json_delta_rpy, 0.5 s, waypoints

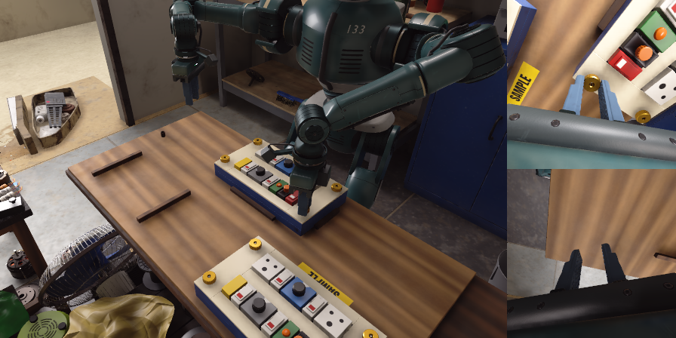R 332 -328 138, 0 0 -100, 96 29 0, 31. L 491 148 82, 0 1 -100, -97 -24 0, 23. Base. Camera 1070 424 672, -64 -46 -61, -58 81 0

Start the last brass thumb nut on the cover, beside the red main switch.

{"right": {"position": {"x": 0.3, "y": 0.3, "z": 0.0}, "rotation": {"roll": -0.1, "pitch": -0.1, "yaw": 0.4}}, "left": {"position": {"x": 1.6, "y": -0.2, "z": -10.4}, "rotation": {"roll": 0.0, "pitch": 0.0, "yaw": -0.3}, "grip": 0.00}, "base": {"forward": 0.3, "left": -0.3, "turn_left": 0.0}}
